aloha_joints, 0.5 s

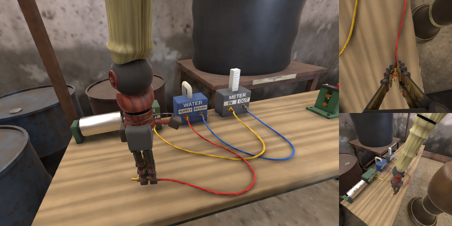R joints -28 31 44 90 2 15 -53, 472 240 897, 0 1 -100, -98 18 0, 11. Torso joints 419. Base. Camera 133 233 1260, 87 -17 -47, -22 -97 -7
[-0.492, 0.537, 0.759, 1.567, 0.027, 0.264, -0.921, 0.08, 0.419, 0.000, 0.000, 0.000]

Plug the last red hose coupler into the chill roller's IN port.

[-0.462, 0.546, 0.688, 1.508, 0.000, 0.393, -0.565, 0.00, 0.419, 0.000, 0.000, 0.000]
